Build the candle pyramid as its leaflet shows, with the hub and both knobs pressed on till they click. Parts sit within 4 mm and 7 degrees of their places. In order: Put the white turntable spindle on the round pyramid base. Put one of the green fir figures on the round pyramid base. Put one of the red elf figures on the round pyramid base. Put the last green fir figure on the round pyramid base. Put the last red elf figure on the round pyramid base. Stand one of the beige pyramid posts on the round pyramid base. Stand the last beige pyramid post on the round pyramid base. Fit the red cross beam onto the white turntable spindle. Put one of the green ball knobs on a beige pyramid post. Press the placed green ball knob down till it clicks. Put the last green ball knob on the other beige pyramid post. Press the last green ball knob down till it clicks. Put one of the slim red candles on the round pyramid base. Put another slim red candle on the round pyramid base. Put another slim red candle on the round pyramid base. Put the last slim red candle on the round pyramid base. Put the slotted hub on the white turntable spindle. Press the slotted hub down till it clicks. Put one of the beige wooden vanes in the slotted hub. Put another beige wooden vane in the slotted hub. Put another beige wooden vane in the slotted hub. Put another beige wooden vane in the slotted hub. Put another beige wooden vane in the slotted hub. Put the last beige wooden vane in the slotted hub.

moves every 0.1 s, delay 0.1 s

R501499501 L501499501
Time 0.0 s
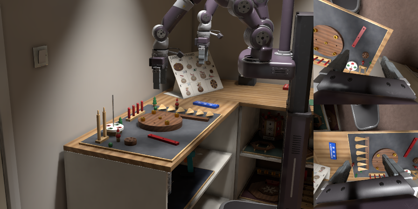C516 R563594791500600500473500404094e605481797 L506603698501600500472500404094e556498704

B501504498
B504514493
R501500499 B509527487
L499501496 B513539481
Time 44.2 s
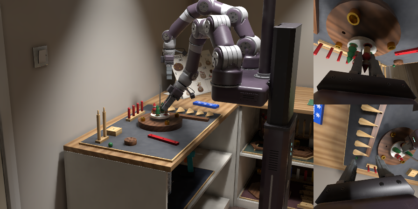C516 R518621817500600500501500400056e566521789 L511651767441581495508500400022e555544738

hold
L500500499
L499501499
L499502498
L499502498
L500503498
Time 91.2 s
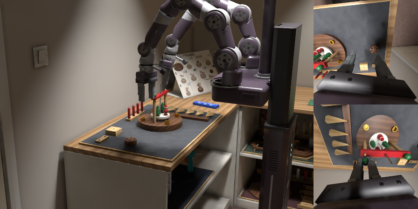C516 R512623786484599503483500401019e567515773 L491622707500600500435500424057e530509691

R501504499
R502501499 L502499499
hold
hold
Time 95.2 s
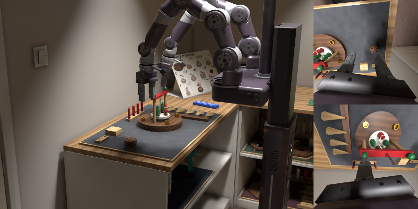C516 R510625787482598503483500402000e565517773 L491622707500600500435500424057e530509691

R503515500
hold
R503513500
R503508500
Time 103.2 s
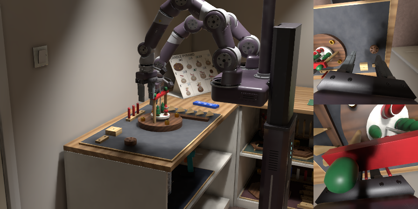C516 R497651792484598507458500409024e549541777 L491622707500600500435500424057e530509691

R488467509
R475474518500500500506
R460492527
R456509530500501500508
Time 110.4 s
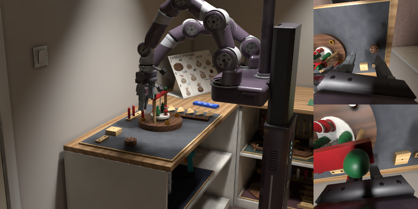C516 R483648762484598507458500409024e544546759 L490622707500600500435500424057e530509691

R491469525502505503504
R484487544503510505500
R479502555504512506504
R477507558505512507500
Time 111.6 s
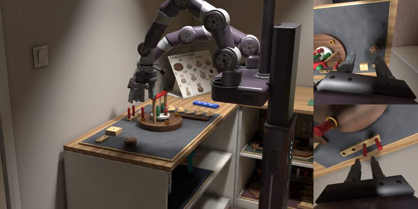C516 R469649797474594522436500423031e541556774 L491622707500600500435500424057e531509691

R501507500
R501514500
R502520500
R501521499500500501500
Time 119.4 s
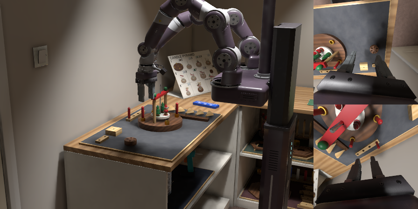C516 R482625785479594526423501436030e552533765 L490622707500600500435500424057e530509691

R462533502501490501503
R475537501501493502500
R487536500500496502500
R495529500
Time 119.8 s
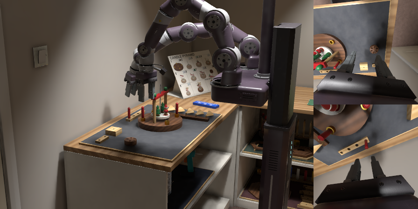C516 R465639785476594523434501425033e541553767 L490622707500600500435500424057e531509691

R499520500500499501500
R501511500
hold
R501500501
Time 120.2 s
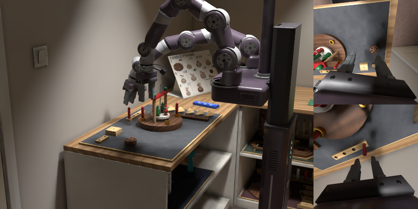C516 R463649785475594522435500424033e539562767 L491622707500600500435500424057e531509691

hold
hold
R501504500500500501500
R501511500
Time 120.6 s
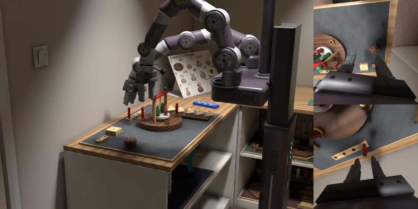C516 R463649785475594522435500424033e539562767 L491622707500600500435500424057e530509691

R502518500500499501500
R502522500
R502520501
R501514500
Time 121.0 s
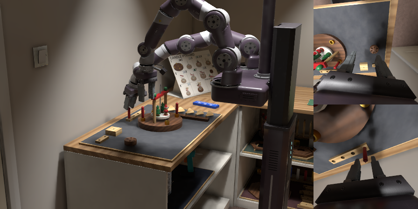C516 R463656785474594522436500423033e539568767 L491622707500600500435500424057e530509691

R501507500
hold
hold
R501499500500500500467
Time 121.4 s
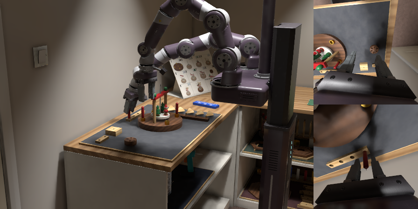C516 R463660785473594522436500423033e539572767 L491622707500600500435500424057e530509691

hold
hold
R502499500
hold
hold
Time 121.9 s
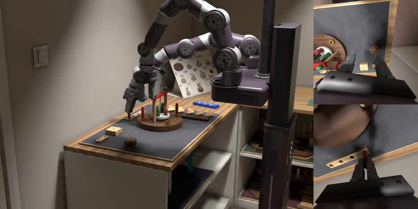C516 R463660785473594522436500423013e539572767 L491622707500600500435500424057e530509691

L501498500
R502497500 L500498499
R502490500
R502480500
R504465498500502500500
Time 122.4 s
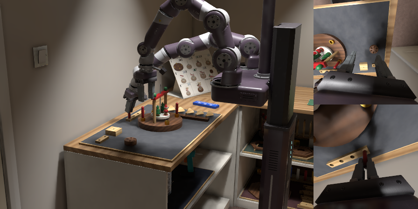C516 R463659785473594522436500423013e539570767 L490621706500600500435500424057e530509691

R509453494500503500500
R519449487500506500500
R530452480500510499500
R536455475500513499500
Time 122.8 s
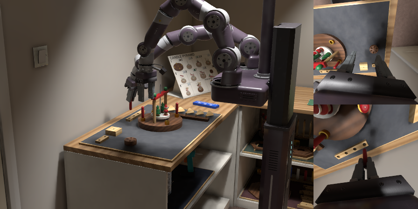C516 R467642783473594523432499426013e542552765 L490621706500600500435500424057e530509691

R539458473500514499500
R540460473500514499500
R541460472500514499500
R542462471499515498500
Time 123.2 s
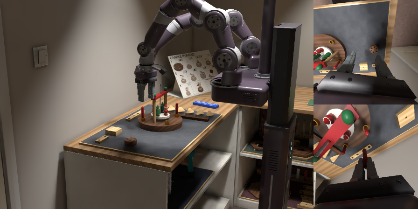C516 R483623771478593528420499441013e554531758 L490621706500600500435501424057e530509691

R543467470499515498500
R544486469500513499500
R544508469500511499500
R538529474500507499500
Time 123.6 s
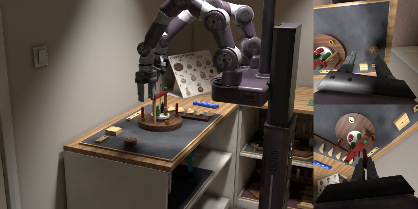C516 R501611758484594531409499458013e566519751 L490621706500600500435500424057e530509691

R530543480500505499500
R520546487
R511542492499501500500
R506536496
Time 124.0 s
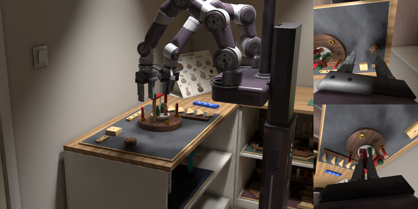C516 R513627750488594533406500466013e567524745 L490621706500600500435500424057e530509691

R503529499
R502525500
R501522500
R501516500
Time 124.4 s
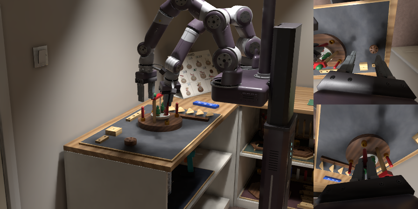C516 R514641749488594533406500466013e562533743 L490621706500600500435500424057e530509691

R501508500
R501503500
hold
hold
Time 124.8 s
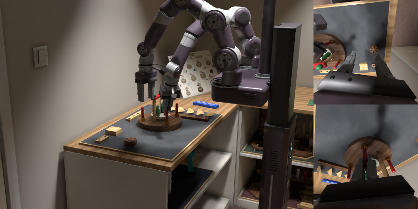C516 R514646748488594533406500466013e561537742 L490621706500600500435500424057e530509691

R501499501
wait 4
L502499501
hold
hold
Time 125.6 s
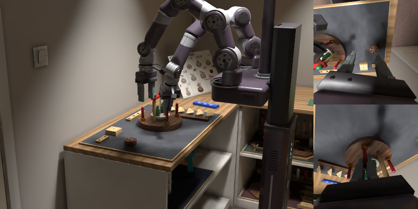C516 R514646749488594533406500466013e561537742 L490621707500600500435500424057e530509691

L501499501
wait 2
R501500500
R501501500
R501503500
R502504500
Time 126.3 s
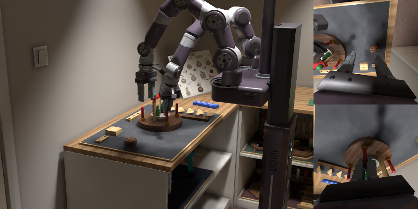C516 R514647748488594533406500466013e561537742 L490621707500600500435500424057e530509691

R502505500
R501505500
R501505501
R501505500
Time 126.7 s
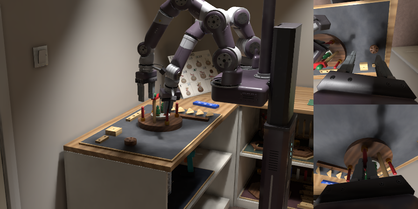C516 R514649748488594533406500466013e560539742 L490621707500600500435500424057e530509691

R501504500
R501504500
R502503500
hold
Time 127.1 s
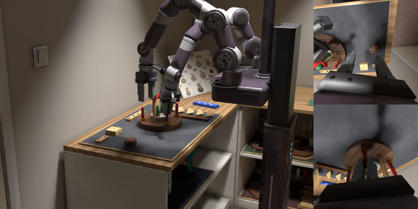C516 R514651748488594533406500466013e559541742 L490621707500600500435500424057e530509691

R501500500
hold
hold
R501499500500500500511 L498505500500502500500
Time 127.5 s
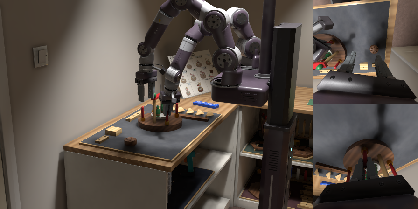C516 R514652748488594533406500466013e559541742 L490621707500600500435500424057e530509691

R501498500 L494512499501505501505
R501491500 L487525497503509503500
R501482501 L481536496504512504509
R502468504499499500500 L478543495504515505500
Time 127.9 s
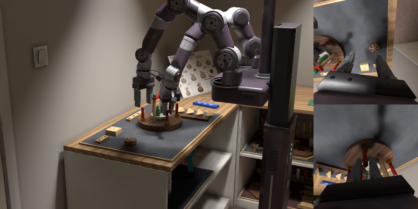C516 R514649748488594533406500466024e560540742 L486630706498600503428501431067e526513691

R505459511498496500507 L476547495505516505505
R512465527495490498500 L476547496506516505500
R518476543493484496507 L478545496505515505500
R521482551492481495500 L484540497504511504500
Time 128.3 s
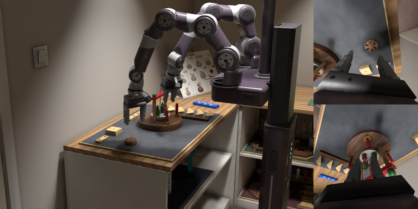C516 R517635756486596526410499456038e566527748 L475650704495599512414502450072e513530690

R523483553492480494507 L490534499503507503500
R523484553493480494500 L496524499
R523485552494480494506 L500515500500501501503
R523485552495480493500 L501507500
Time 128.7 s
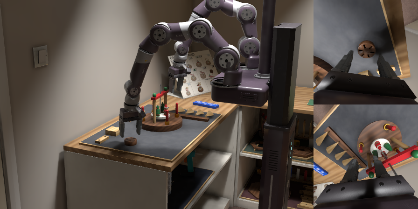C516 R526628778488599511427499431051e572515765 L471663703494599516409501458072e507544688

R523485551495481492504
R520486545496484493500
R517489537497486494500
R512492526498490496500
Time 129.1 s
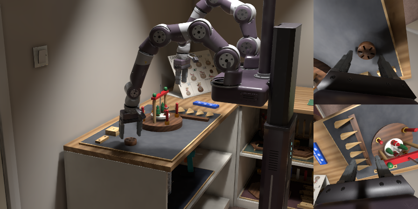C516 R535622799496600501447499415055e576510778 L471665703493599516409500458075e507546688

R509494517499494497500
R505497509500497498500
hold
hold
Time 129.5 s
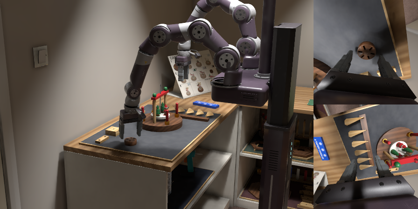C516 R538621805500600499455499411055e577510783 L471665703493599516409500458075e507546688

hold
hold
L501508500
L501516499
L501518499
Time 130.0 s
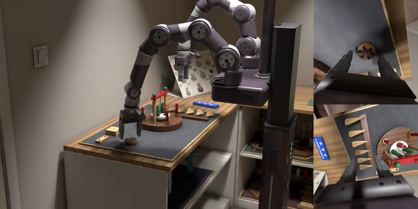C516 R538621805500600499455499411055e577510783 L471666703493599516409500458075e507547688

L500514499
L501508499
hold
L501499500
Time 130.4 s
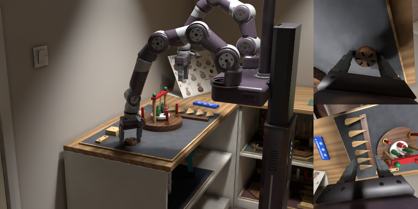C516 R538621805500600499455499411055e577510783 L471672703493599516409501458075e505553688

L500499500500500500460
L501499500500500500460
L501499500500500500460
L501499500500500500490
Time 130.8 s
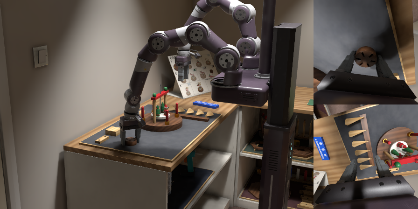C516 R538621805500600499455499411055e577510783 L471672703493599516409501458057e505553688

L501499500500500500490
L501499500500500500490
hold
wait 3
L501491500
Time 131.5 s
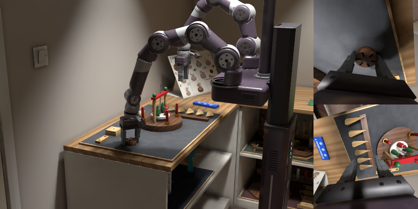C516 R538621805500600499455499411055e577510783 L471672703493599516409501458057e505553688

L502481501
L505468506
L510459514500501500500
L516457525500503500500
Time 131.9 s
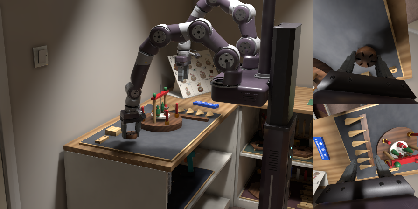C516 R538621805500600499455499411055e577510783 L472663705493599516409500458057e507546688

L521459534500504500500
L523462539500504499500
L523463541501504499500
L524464541501504499500
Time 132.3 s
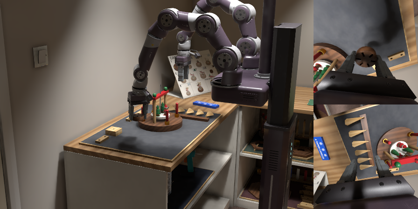C516 R538621805500600499455499411055e577510783 L481646720493599515407500463057e516530696

L524464541501504499500
L524463541500504499500
L524463541500504499500
L524463541500504500500
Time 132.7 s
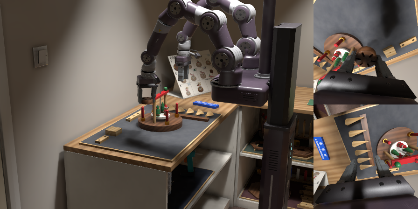C516 R538621805500600499455499411055e577510783 L491630737495599516405500468057e527518704

L524463542501504500500
L524465543501505499500
L523468544500507499500
L520475546500511500500
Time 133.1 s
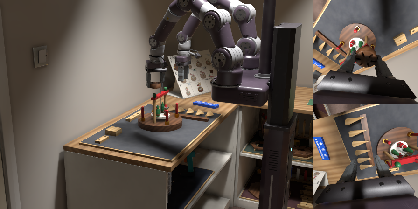C516 R538621805500600499455499411055e577510783 L501615755495599516403500475057e538511709

L517485544501512499500
L511500531501509499500
L506513517501505500500
L502514507
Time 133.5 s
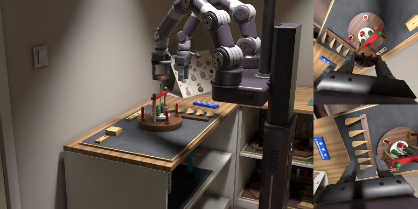C516 R538621805500600499455499411055e577510783 L507612771498599516401500489057e542512716

L501508501
L501504499
hold
L500500499
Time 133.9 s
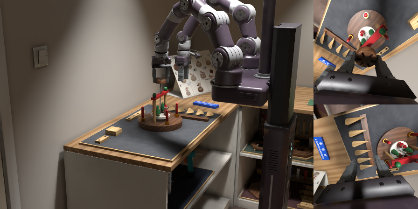C516 R538621805500600499455499411055e577510783 L507616772498599517401500489057e541515719

L500499499
hold
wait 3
L500499498
L500499497
